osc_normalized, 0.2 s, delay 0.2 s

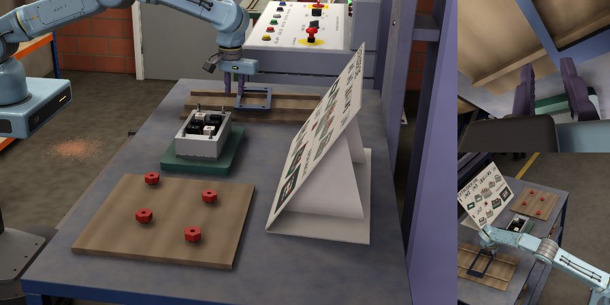R 755 -14 72, 0 0 -100, 97 -24 0, 27. Base. Camera 1025 -1549 615, -16 89 -43, 98 18 0

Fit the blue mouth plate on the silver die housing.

[0.007, 0.032, -0.011, -0.007, 0.004, 0.084, 0.26, 0.000, 0.000, 0.000]
